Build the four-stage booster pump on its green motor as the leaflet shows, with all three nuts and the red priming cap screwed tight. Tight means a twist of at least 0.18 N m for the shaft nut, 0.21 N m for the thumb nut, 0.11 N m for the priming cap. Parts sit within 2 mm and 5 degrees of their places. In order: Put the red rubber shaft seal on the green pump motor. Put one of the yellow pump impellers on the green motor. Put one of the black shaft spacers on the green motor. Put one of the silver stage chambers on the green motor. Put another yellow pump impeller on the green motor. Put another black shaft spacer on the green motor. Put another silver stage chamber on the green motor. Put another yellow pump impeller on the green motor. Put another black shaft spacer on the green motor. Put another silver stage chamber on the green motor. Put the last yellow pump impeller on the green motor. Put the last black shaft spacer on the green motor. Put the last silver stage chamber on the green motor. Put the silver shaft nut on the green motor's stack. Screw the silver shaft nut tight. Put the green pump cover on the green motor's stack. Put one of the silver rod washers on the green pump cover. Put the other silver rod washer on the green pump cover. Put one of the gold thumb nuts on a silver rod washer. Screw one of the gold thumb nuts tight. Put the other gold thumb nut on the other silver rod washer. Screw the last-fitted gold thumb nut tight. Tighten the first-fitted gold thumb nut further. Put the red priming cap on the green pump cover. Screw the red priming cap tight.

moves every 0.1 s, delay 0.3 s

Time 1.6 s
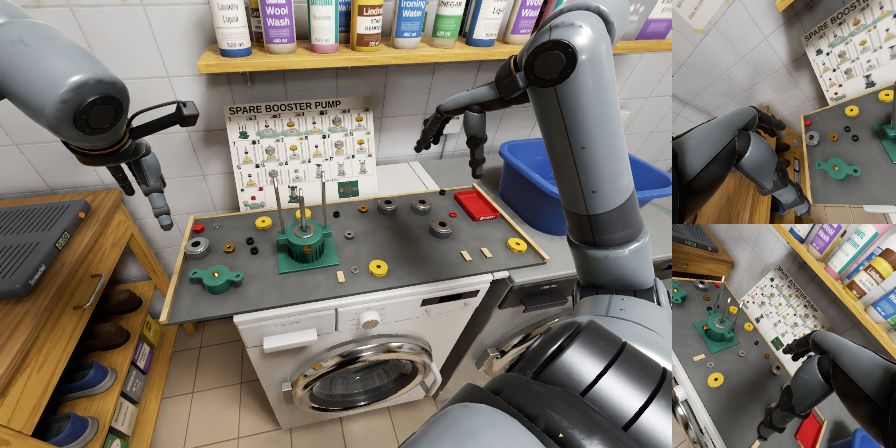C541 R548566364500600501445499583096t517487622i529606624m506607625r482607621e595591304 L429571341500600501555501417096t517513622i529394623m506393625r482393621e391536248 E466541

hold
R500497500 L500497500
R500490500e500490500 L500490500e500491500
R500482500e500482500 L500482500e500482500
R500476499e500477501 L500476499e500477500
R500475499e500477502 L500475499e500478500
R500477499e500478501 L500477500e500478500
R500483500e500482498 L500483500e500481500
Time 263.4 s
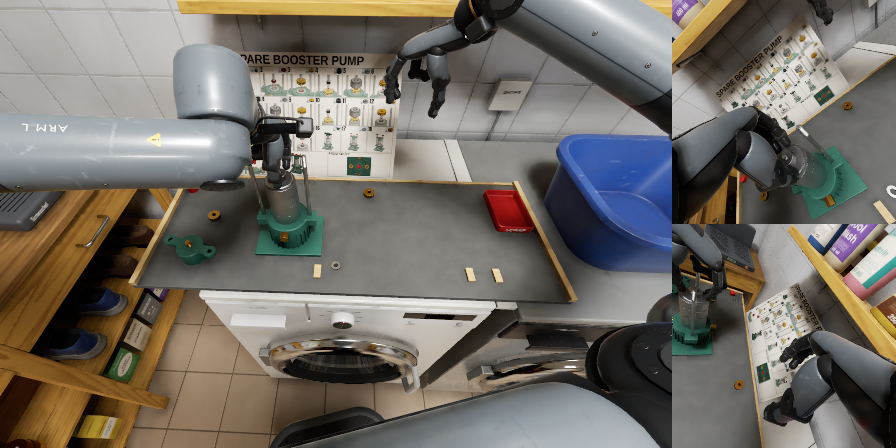C551 R534572374500600500427500568067t516505624i527588625m506589625r487541567e608551294 L474589347500600500498500400031t517477624i526429625m506429625r487460567e392532277 E488552

hold
L501500500t500495500i500504500m500504500
Lt500494500i500505500m500505500
Lm500506500
Lt500495500i500505500m500506500
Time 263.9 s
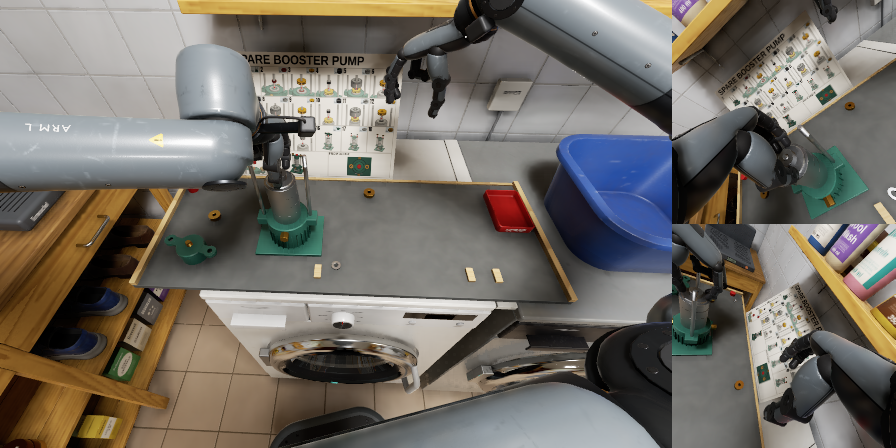C551 R534572374501600500427500568067t516505624i527588625m506589625r487541567e609551294 L473589347501600500499500400031t517477624i526429625m506429625r487460567e393532277 E488552

Lt500501500i500505500m500506500
Li500505500m500506500
Lt501488497i500505499m500505498r500500499
Lt503470490i499511496m500511494r500500497
Lt505458480i499517492m500516490
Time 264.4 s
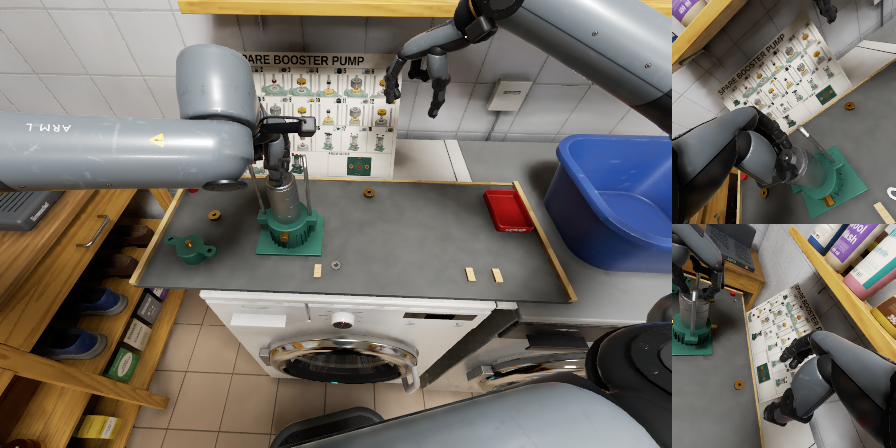C551 R534572374501600500427500568067t516505624i527588625m506589625r487541567e609551294 L473589348500600500499500400020t517473624i525436625m506437625r487460567e393532277 E488552

Lt506458479i498519492m500518490r500500497
Li498521492m500519490r500500497
L500499501500501500500t507460480r500500497
L500499501500506500500r500500497
L500499501500518500500r500500497
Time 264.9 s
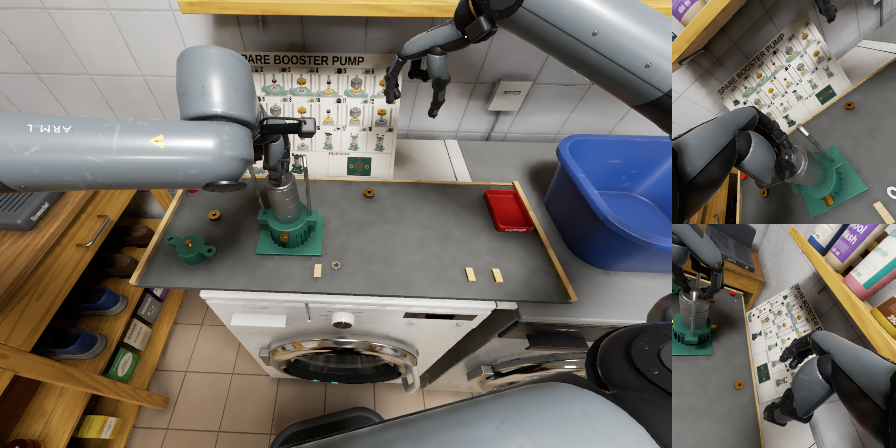C551 R534572374501600500427500568067t516505624i527588625m506589625r487541567e609551294 L473589347500600500499500400015t516469623i525436624m506438624r487460563e393532277 E488552

L500499500500529500500
L501499500500534500500i498522491r500499498e490499488
L501499500500535499500
L502499500500535499500
L502499500500534500500t501461481m500517491r500499499
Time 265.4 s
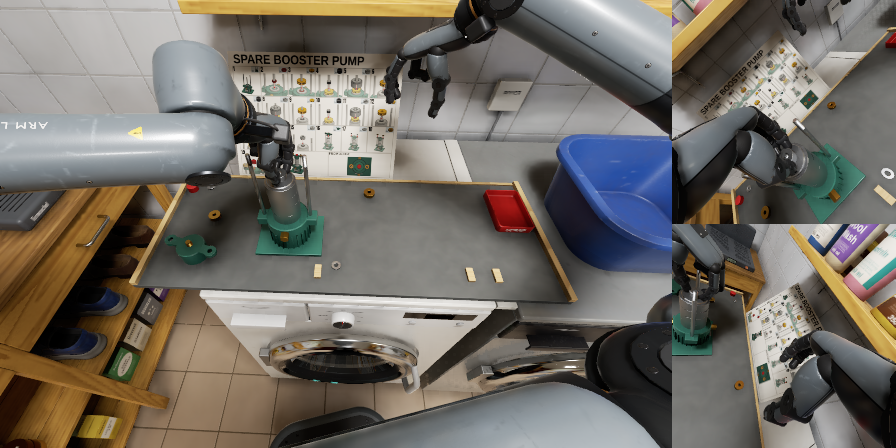C551 R534572374501600500427500568067t516505624i527588625m506589625r487541567e609551294 L473589347500600500468500405014t518469623i525436625m506440624r487460559e390533274 E488552

L502499499501534500500
L503499499501531500500
L503499498500519500500
Lt498462480i498524490r500499499
hold
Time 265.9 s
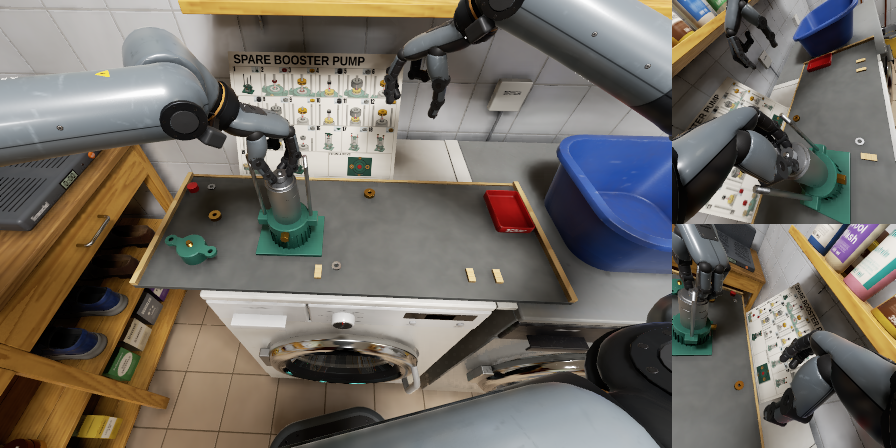C551 R534572374501600500427500568067t516505624i527588625m506589625r487541567e609551294 L473590348501600500419501442013t522468623i525435625m506441624r487458557e388534272 E488552

Lt496462480m500515491
Lt498474490i499516495m500510495
Lt499494498i500504499m500503499
Lt500501500i500499500m500499500
Lt500501500i500499500m500498500
Lt499501500i500498500m500497500
Lt499501500i500497500m500497500
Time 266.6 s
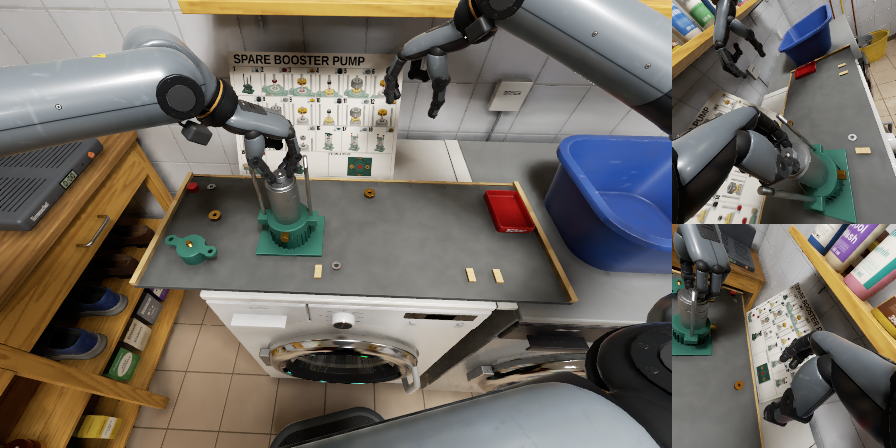C551 R534572374501600500427501568067t516505624i527588625m506589625r487541567e609551294 L473589348501600500413501450013t524469623i525435625m506441624r486457556e389536273 E488552

L501500498t498505500i501494500m500492500r500501503
Lt495506499m500490499r500502506
R499500500 Lt495505500r500503507
Lt496502500m500497500r500502506
L499500500500495500500t498500500r500501505
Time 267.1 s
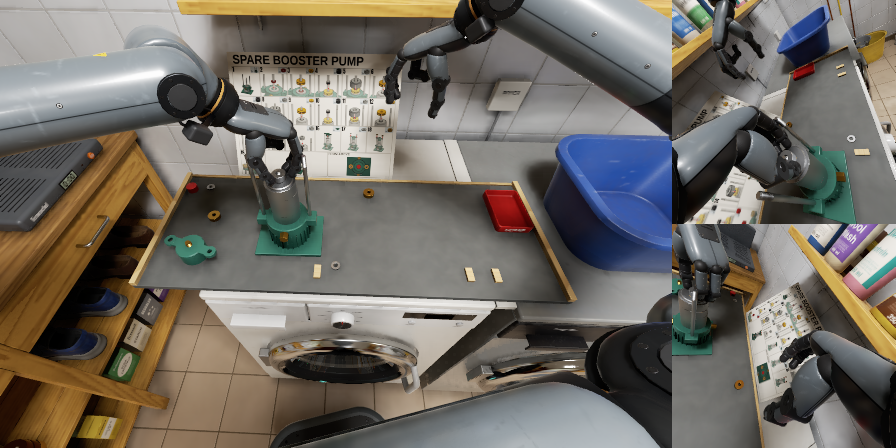C551 R534572374500600500427500568067t516505624i527588625m506589625r487541567e609551294 L474589347501600500413501451023t523473624i525431625m506436625r486457557e388536274 E488552

L499500500500479501500r500500503
L500500500500464501500i500501499m500501500e499484492
L502499499500459500500
R501499500 L501499499500458500500i500501500
L501500500501456500500
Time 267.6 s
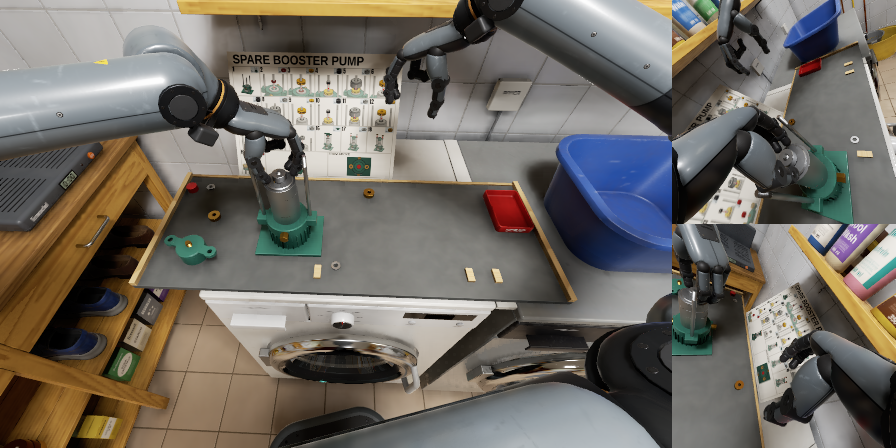C551 R534572374501600500427500568067t516505624i527588625m506589625r487541567e609551294 L473589347500600500420500440032t517477623i526428625m506429624r487460566e388534272 E488552

L501500501501456500500
L500499501501469501500
L500499500501487501500
R500500499
hold
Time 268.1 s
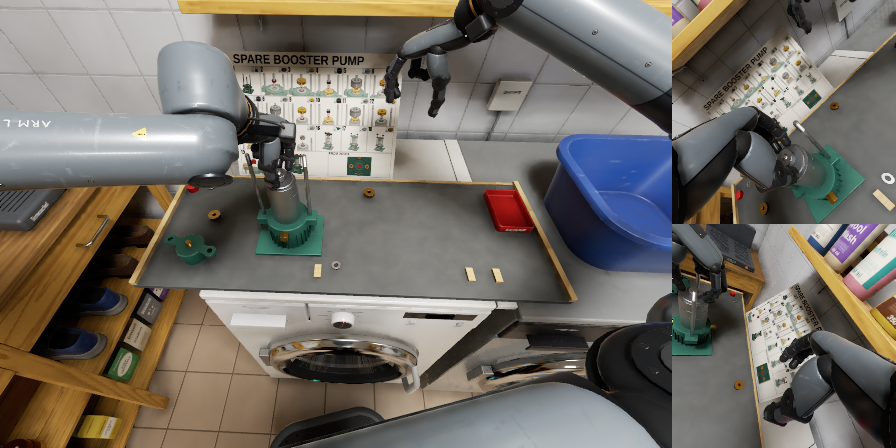C551 R534572374501600500427500568067t516505624i527588625m506589625r487541567e609551294 L474589347501600500488500401031t517477623i526429625m506429624r487460566e392531275 E488552

hold
hold
Lt499496500i500505500m500504500
hold
Lt500496500i499506500m500505500
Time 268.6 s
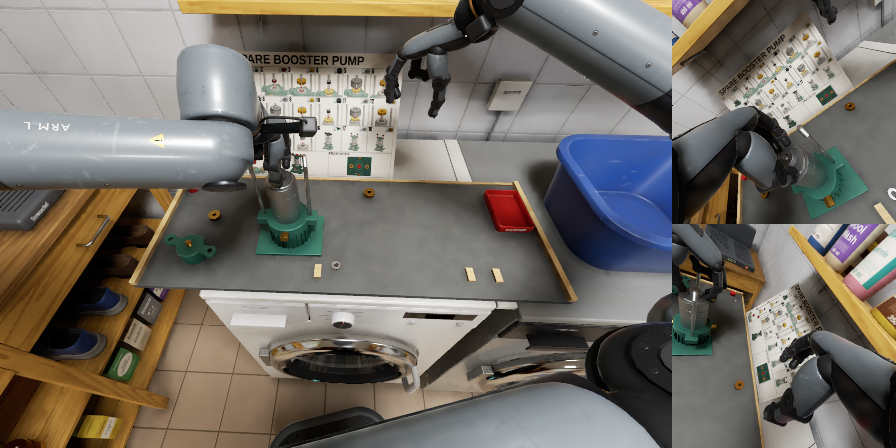C551 R534572374501600500427500568067t516505624i527588625m506589625r487541567e609551294 L474589347500600501499501400031t517477623i526429625m506429624r487460566e393530277 E488552

Lt500496500i499506500m500505500
Li499506500m500505500
Lt500497500i500501500m500505500
Lt501490497i499507498m500505498
L500500499499501500500t503474491i499514495m500511495r500500497
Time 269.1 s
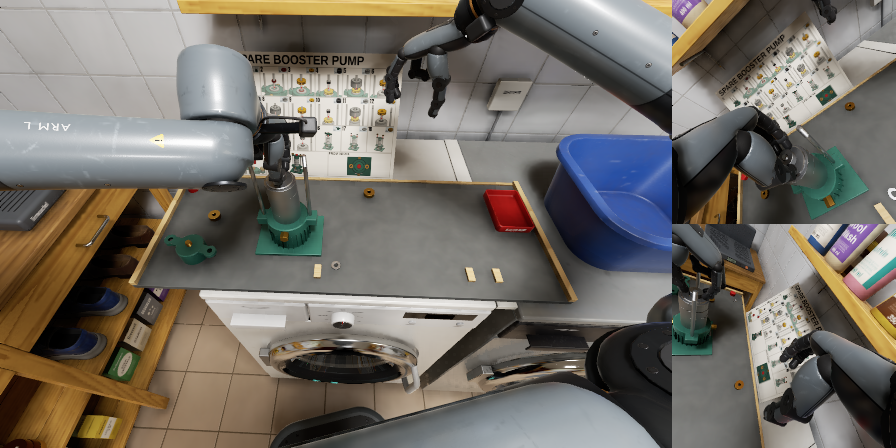C551 R534572374501600500427500568067t516505624i527588625m506589625r487541567e609551294 L474589347500600501499501400021t517473623i525436625m506435624r487460566e393530277 E488552

L500500499499507500500t503471489i499515494m500512494e497497496
L500500500500520500500t503472489i499517494m500514494r500500497
L500500500500530499500t503470488i499517494m500515494r500500497
L500500499500534499500t503467485i498519493m500516492r500500497
L499500499500534499500t502464483i498521492m500518491r500500497
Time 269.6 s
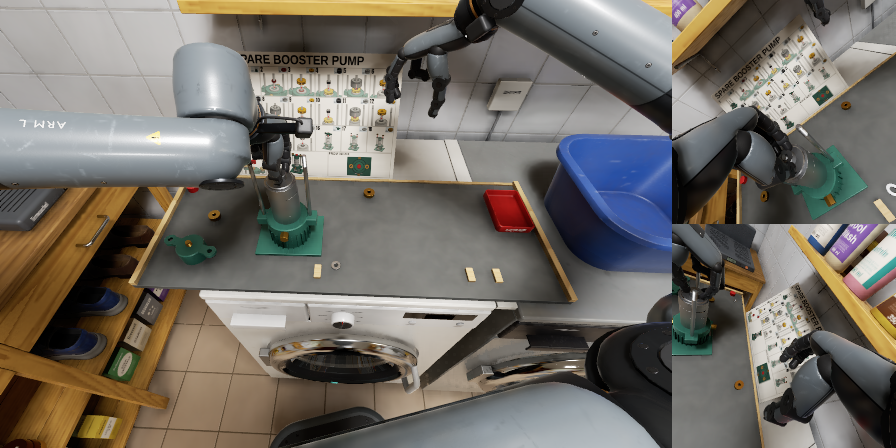C551 R534572374500600500427500568067t516505624i527588625m506589625r487541567e609551294 L474589347500600500491500400015t517470623i525438625m506437624r487460564e393530276 E488552

L499500500500534500500t501463482i498522491m500518491r500500497e496499495
L500500500500535500500t499464482i498523490
L499500500500535500500t497464482i498521491m500519490r500499498
L498499500500529499500
L494499504500515499500t498472485i499512495r500499499
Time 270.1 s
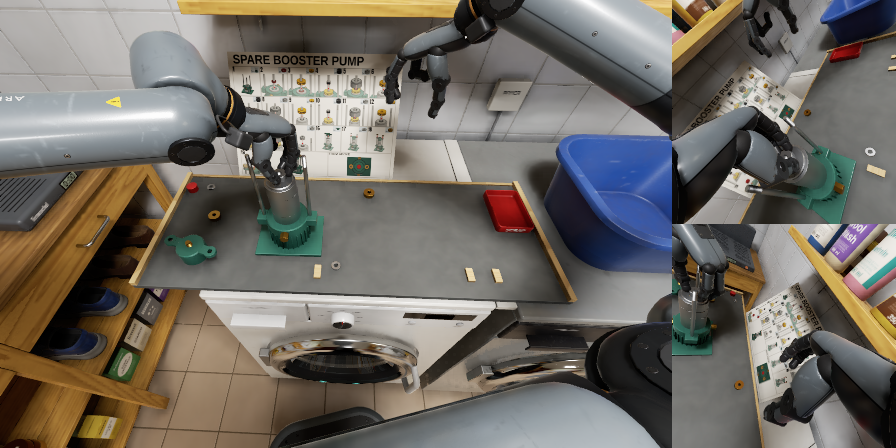C551 R534572374500600500427500568067t516505624i527588625m506589625r487541567e609551294 L474589347500600500434500425011t523467623i525440624m506438624r487460559e388532272 E488552

R497501502 Lt498471485i499514494m500521490r500499499
Lr500499499
L495501504500500501500t498472485i499516493m500522490r500499499
Lt498471484i499517492m500523489r500499499
L495501505
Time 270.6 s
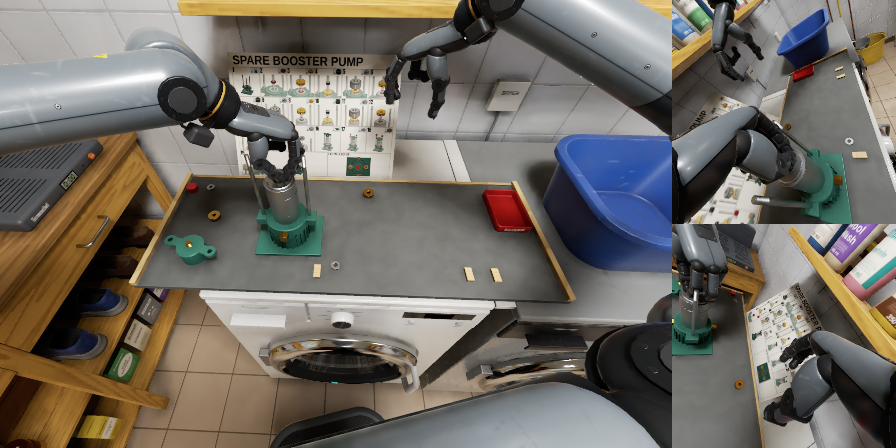C551 R534572374500600500427500568067t516505624i527588625m506589625r487541567e609551295 L474589346501600500413501451000t525458620i524447623m506438625r487458557e388534274 E488552

Li499518492m500523488
L495502504t500473485i499516493m500522489
Lt497487494i500505497m500512494r500501504
L495502504t494508501i501490500m500498498r500503507
Lt492520503i501486501m500491499r500501506
Lt491522503i502482501m500491499r500500506
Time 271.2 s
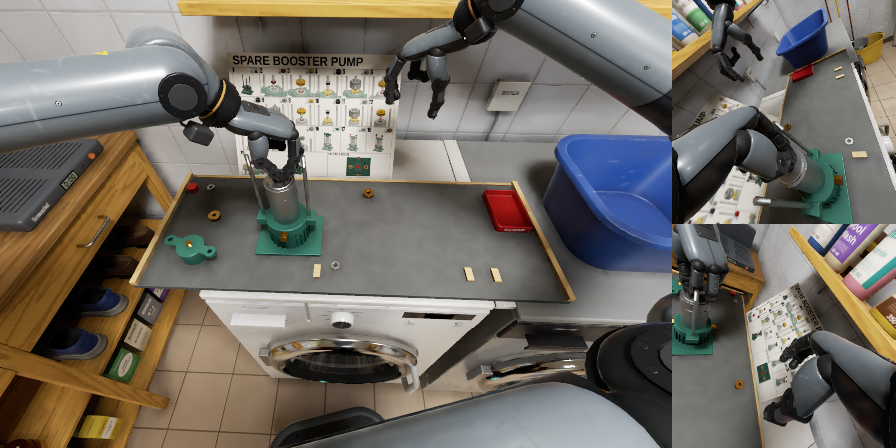C551 R534572374500600500427500568067t516505624i527588625m506589625r487541567e608551295 L474589347501600500412501452000t526457620i524447624m506439625r486457556e388534274 E488552

R500501502 Lt489522503i502483502m500493500r500500505
Lt495509501i501488501m500497500
R502500500 L502500500t499500500i501493500m500500501
L501499499500493501500i500501500m500501500
L499500499500477501500t502497500i500504500
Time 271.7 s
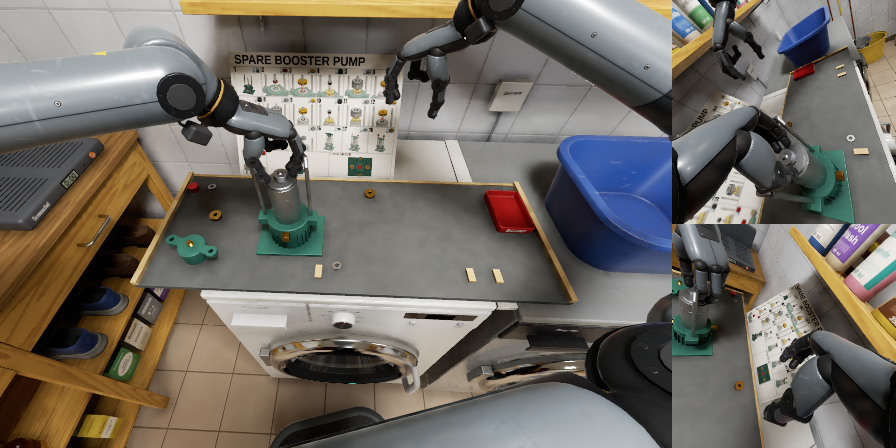C551 R534572374501600500427500568067t516505624i527588625m506589625r487541567e609551294 L474589347501600500413501451035t516480623i526428625m506428625r487459566e389535273 E488552

L498500499500464500500t501498500i499505500
L500500499500459500500e501489496
L501500500500458500500i500502500
L501500501501456500500
L501500501501456501500e515495516
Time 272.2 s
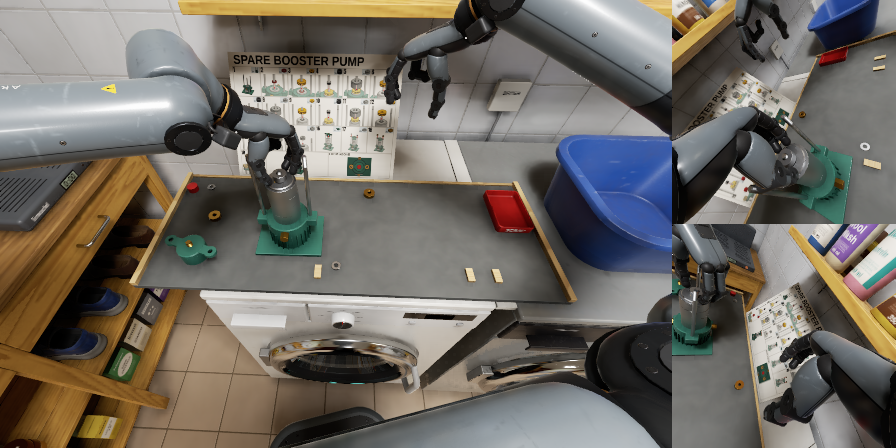C551 R534572374501600500427500568067t516505624i527588625m506589625r487541567e609551294 L473589347500600499437500422032t517477623i526428625m506429625r487460567e388531272 E488552

L501500501501471501500
L500499500500489500500
hold
hold
hold
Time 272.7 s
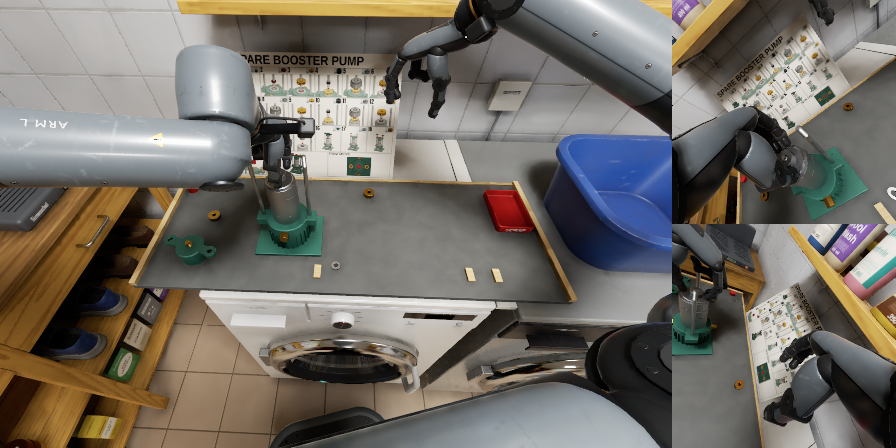C551 R534572373500600500427500568067t516505624i527588625m506589625r487541567e609551294 L474589348500600501498501400031t517477623i526430625m506429625r487460567e393528276 E488552

R500500500
Lt500496500i500505500m500505500
hold
L500500500t500496500i499505500m500505500
Lt500496500i499505500m500505500
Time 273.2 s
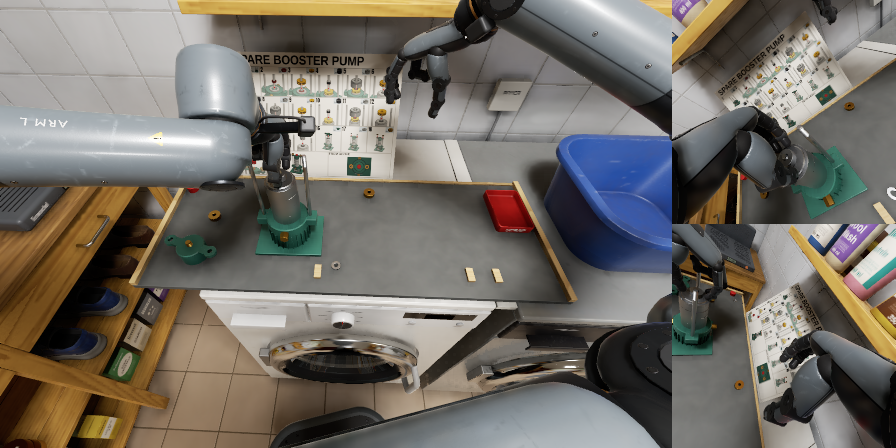C551 R534572374501600500427500568067t516505624i527588625m506589625r487541567e609551294 L473589347501600500499500400031t517477623i526430625m506429625r487460567e394528277 E488552

Li499505500m500505500
Lt500496500i500503500m500501500
Lt501488497i499507498m500506497r500500499
L500501499500501500500t503473490i499514495m500513494r500500497
L500501499500508500500t505461481i498521491m500520490
L500500500500521500500r500500497
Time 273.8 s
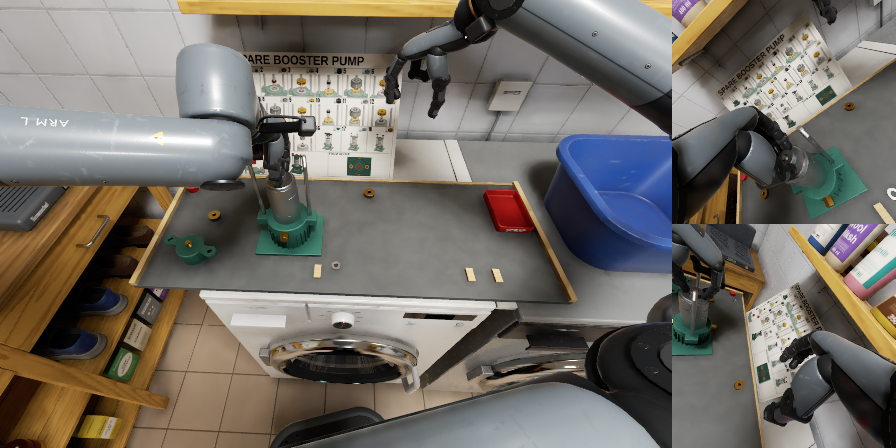C551 R534572374501600500427500568067t516505624i527588625m506589625r487541567e609551294 L474589348501600500499500400019t517472624i525437625m506436625r487460567e394528277 E488552

L500500500500531500500t505462481i498522491m500520490r500500497
L500500500500534500500r500500497e490500488
L499500500500534499500r500500497
L499500500500535499500
L499500500500535500500t498464482m500519491r500500497
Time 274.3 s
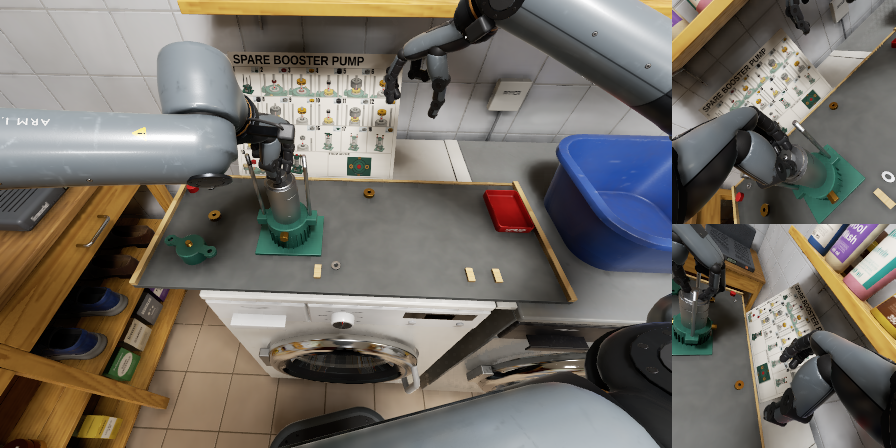C551 R534572374500600500427500568067t516505624i527588625m506589625r487541567e609551294 L474589347500600500472500404014t519468623i525438624m506437624r487460563e390530274 E488552

L499500500500534500500
L499500499500528499500
L499500500499516499500t494465482r500499498
L499499501t493466483i499518492m500521490
Lt493474487i499510495m500521489r500499499
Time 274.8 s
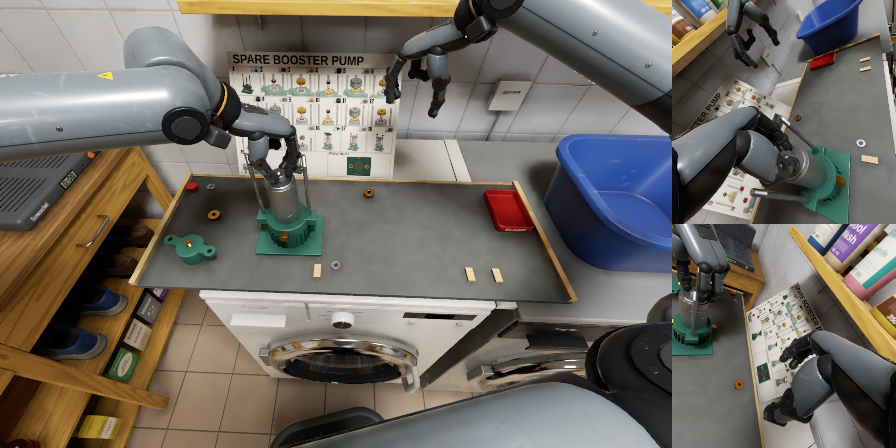C551 R534572374500600500427500568067t516505624i527588625m506589625r487541567e609551294 L473589347500600500420500439011t525467622i525439624m506438624r487459559e388531272 E488552

L495499505
R498501503 L495499506t496485494i500505498m500513495r500499500
R498501502 L495499506500499501500t500499500i500501500m500502500r500501500
Lt500501500i500499500m500499500r500501500
Li500498500m500499500
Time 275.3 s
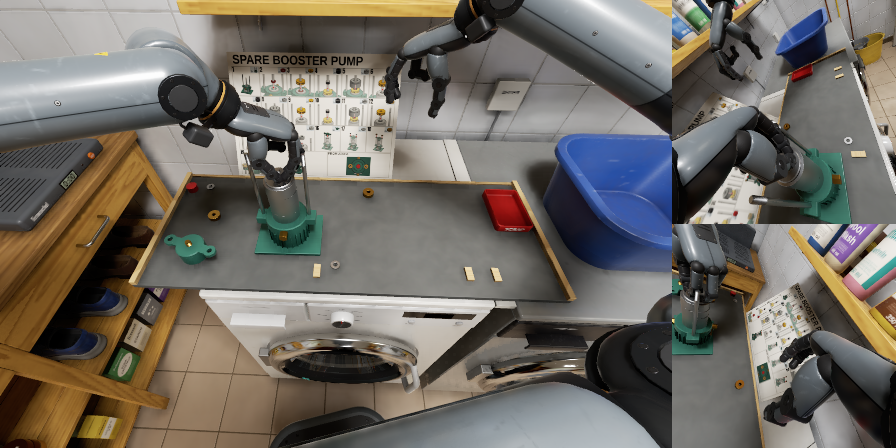C551 R534572374500600500427500568067t516505624i527588625m506589625r487541567e608551295 L474589346501600500412501452001t523460621i524449621m506437625r487458557e388533274 E488552

Lt498501499m500498499
R500501502 Lt498502500i500498500
Lt496511501i501488501m500493499r500500503
Lt493521502i502478502m500487499r500501505
Lt492529501i503472502m500482499r500501506
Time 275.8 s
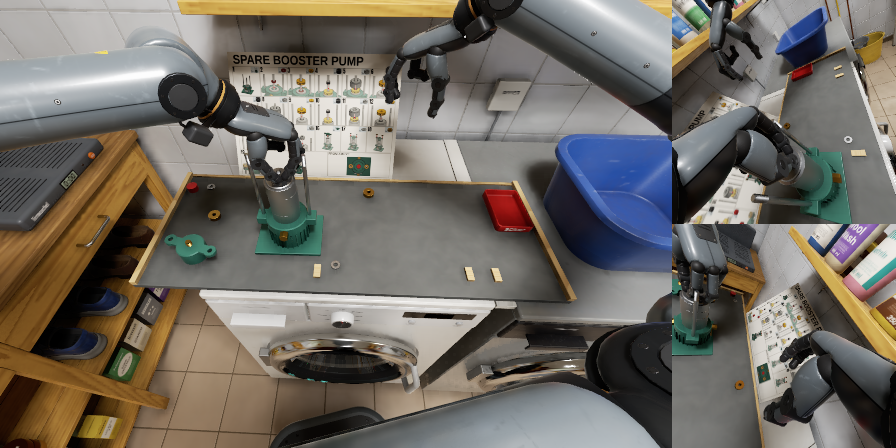C551 R534572374500600500427500568067t516505624i527588625m506589625r487541567e608551295 L474589346500600499412500452005t525462621i524446622m506434625r487459557e389533274 E488552

Lt495524501i503463500m500483500r500501506
Lt499517500i504463496m500486500r500500505
L503499499i502476497
Li500500501m500497500
L499500499i499512503
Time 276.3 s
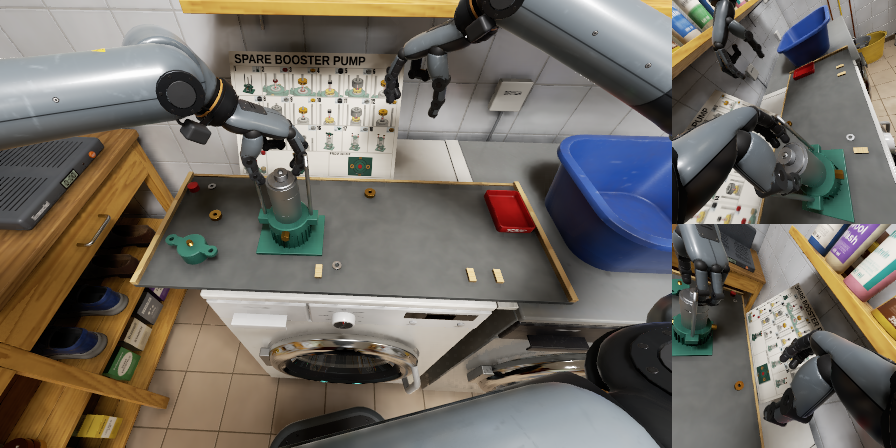C551 R534572374501600500427500568067t516505624i527588625m506589625r487541567e609551294 L473589347501600500413501451056t516490623i527417624m506416624r487460563e389533273 E488552

L498500500i499513503
hold
L498495500500499500500i500504501
L495484501500498500500e499491495
L484480503500494500500
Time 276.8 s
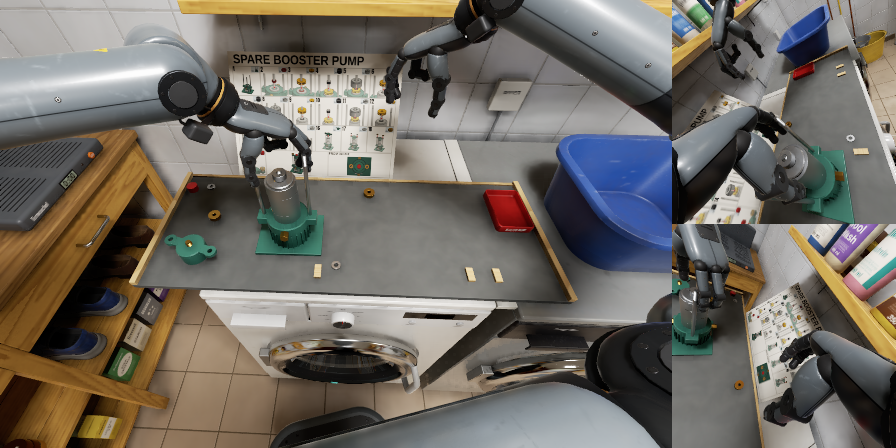C551 R534572374501600500427500568067t516505624i527588625m506589625r487541567e609551294 L473589347500600500413500451074t517498623i528406624m506409624r487460566e389533274 E488552

L468488507499489500500i500499500
L457498509499486500500i500499500
L454506507499484501500
L456511502500482501500e487498476
L461514497501482501500
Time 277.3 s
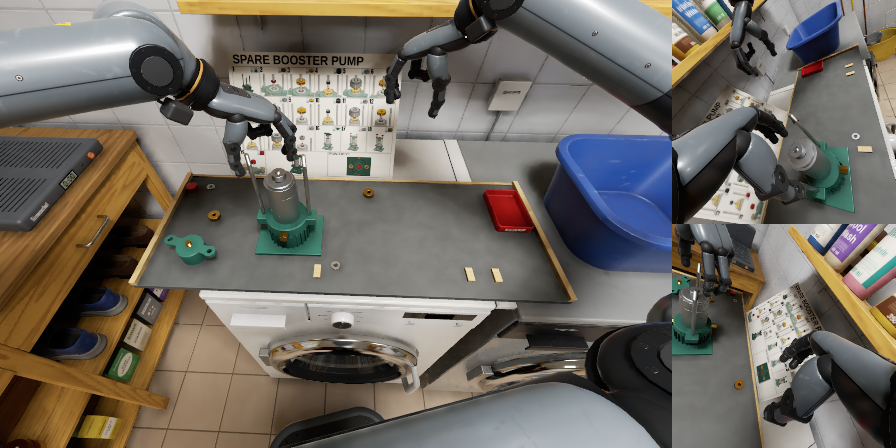C551 R534572374500600500427500568067t516505624i527588625m506589625r487541567e608551294 L466583349500600499418500443072t517498623i528409625m506409624r487460566e386530269 E488552

L466515493501482501500
L469518489500482501500
L470520487501482501500
L471522485501482502500
L474525482500482501500
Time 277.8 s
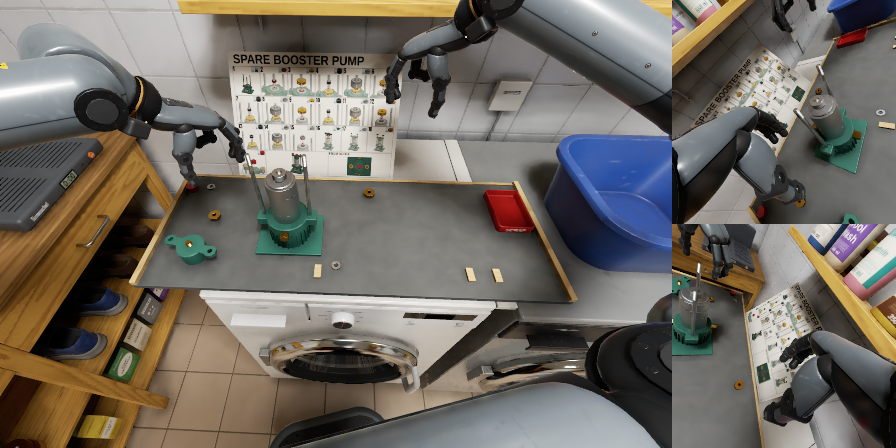C551 R534572374500600500427500568067t516505624i527588625m506589625r487541567e609551294 L443589349500600499441499420073t517498623i528409625m506409624r487460566e379531256 E488552

L476528480500482501500
L479532481501483501500
L482536484501484501500
L487535489500486501500
L493531494500490500500
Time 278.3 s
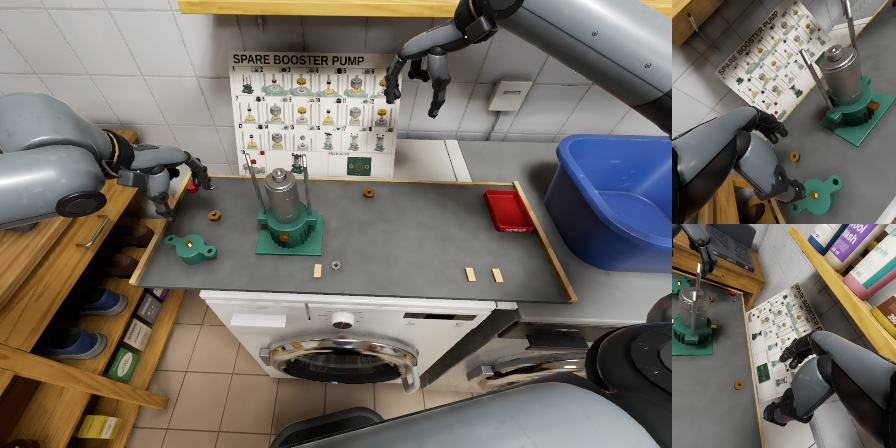C551 R534572374500600500427500568067t516505624i527588625m506589625r487541567e609551294 L428602341498600500471499404073t517498623i528409625m506409624r487460566e374534242 E488552

R500500500 L497521498501494500500e500506505
L499510499
hold
hold
hold
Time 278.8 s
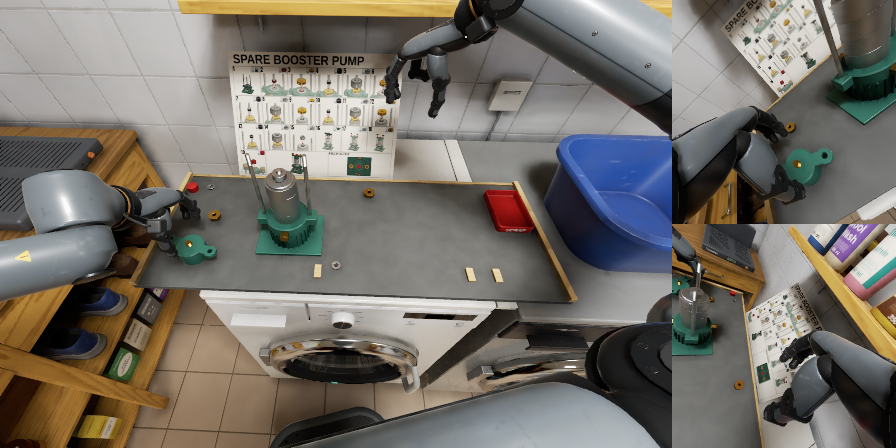C551 R534572374501600500427500568067t516505624i527588625m506589625r487541567e609551294 L422618335497600500493500400073t517498623i528409625m506409624r487460566e373540240 E488552

L500506500500500501500
L500512500
L500516500
L500516500
L500515499
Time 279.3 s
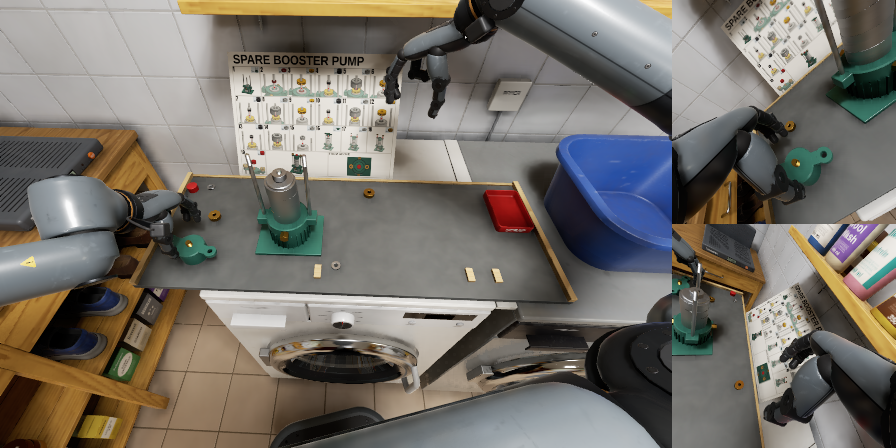C551 R534572374501600500427500568067t516505624i527588625m506589625r487541567e609551294 L422620336497600501494501400073t517498623i528409625m506409624r487460566e373540241 E488552

L500512499500500499500
L500510500
L500507500
L500504500
hold
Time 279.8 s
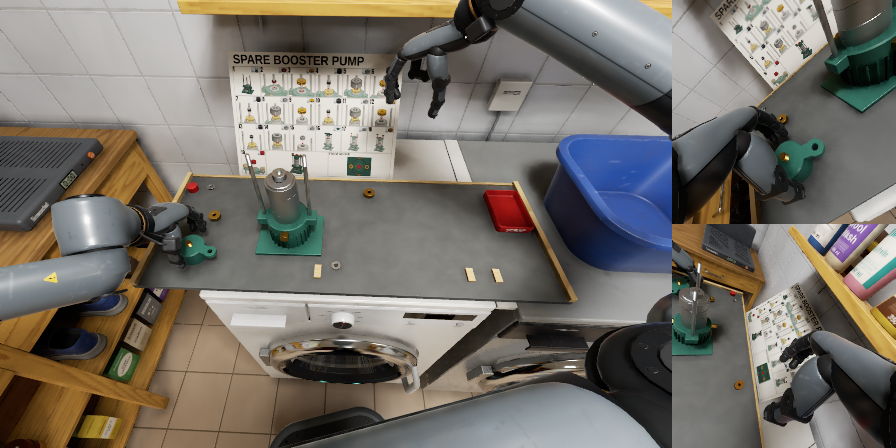C551 R534572374501600500427500568067t516505624i527588625m506589625r487541567e609551294 L422628335497600501494500400073t517498623i528409625m506409624r487460566e372544243 E488552

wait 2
Lt500492501i500505500m500505501
hold
Lm500505500
Lt500496500i500505500m500505500
Lm500505500
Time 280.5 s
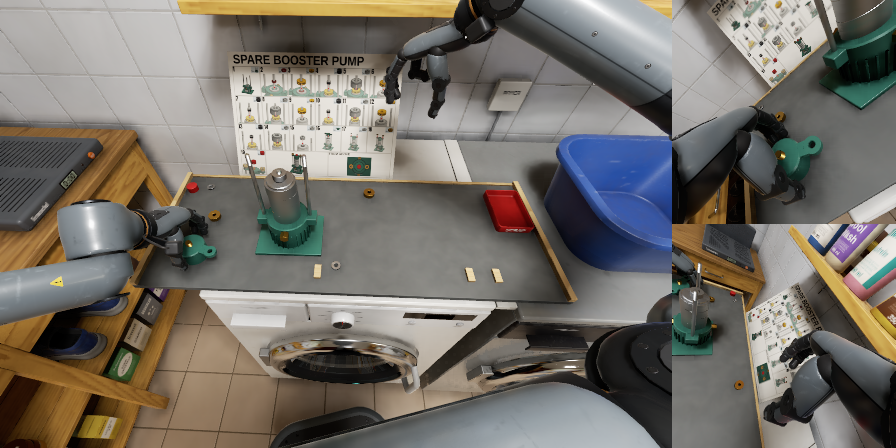C551 R534572374501600500427500568067t516505624i527588625m506589625r487541567e609551294 L422630335497600501494501400071t517497623i528410625m506410624r487460566e372545244 E488552

Lt500497500i500505500m500505500
Lt500497500i500505500m500505500
Lt500497500i500505500m500501500
Lt500501500i500505500
Lt500494500i500503500m500504499
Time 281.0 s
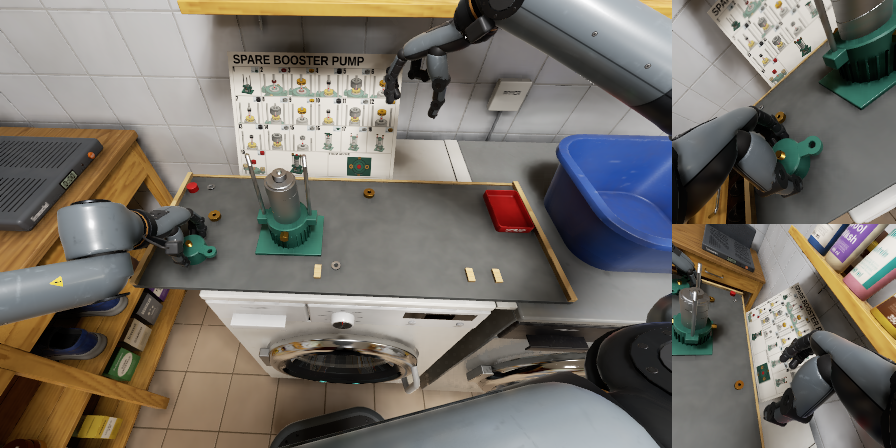C551 R534572374501600500427500568067t516505624i527588625m506589625r487541567e609551294 L422630335497600501494501400055t517489624i527417625m506418625r487460566e372545244 E488552

Lt500485498i500506499m500508498r500500497
Lt501478497i499509499m500511498
Lr500500497
L500498500t502478496i499512498m500513497r500500497
L500493500r500500497
L501483500r500500497
L502473502
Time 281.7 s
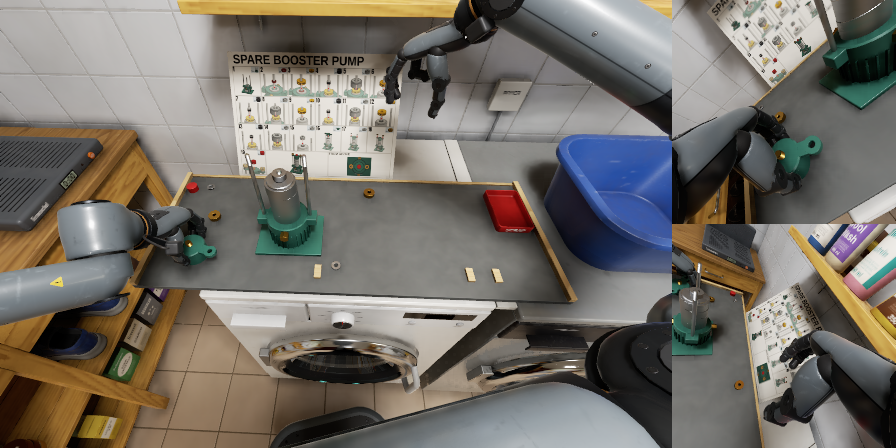C551 R534572374501600500427500568067t516505624i527588625m506589625r487541567e609551294 L422630335497600501494501400050t517487624i527420625m506420625r487460564e372545244 E488552

L504464506499499499500i499511499r500499497
L508460512499498499500
L513459521500497499500
L517460527500496500500r500499499e509488525
L519461529500496500500e511487528
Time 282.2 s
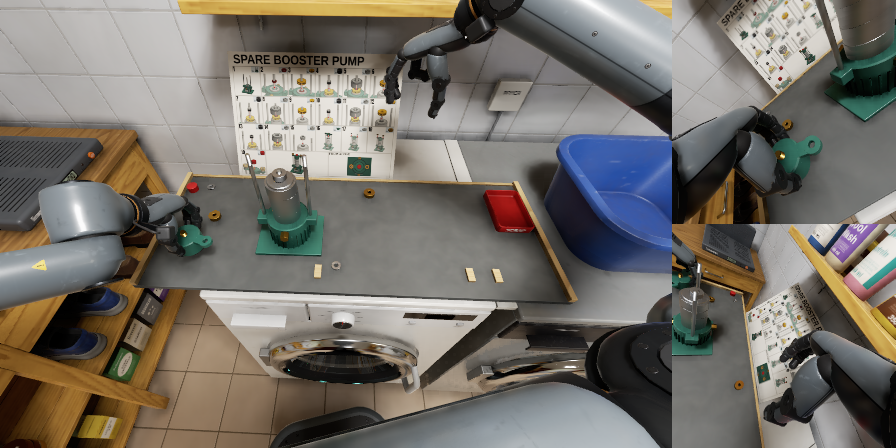C551 R534572374501600500427500568067t516505624i527588625m506589625r487541567e609551294 L423620337498600500494500400049t517487623i526421624m506420625r487460559e373541242 E488552

L521461528500495500500
L523461527500495501500r500499499
L525460524501495501500
L528461520501494500500
L531462515500494500500
